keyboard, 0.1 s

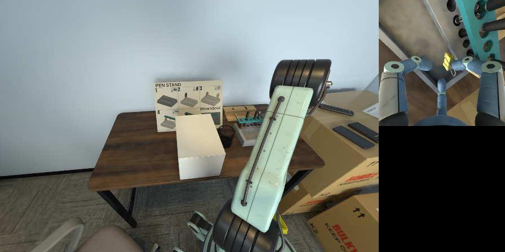R 460 582 601, -4 94 34, 80 -17 58, 42, tips 0 -29 132, 26 14 133, -25 14 132. Base. Head -58 42. Camera 1384, 0 67 74, 100 0 0

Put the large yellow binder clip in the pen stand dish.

> a1 r6 s2
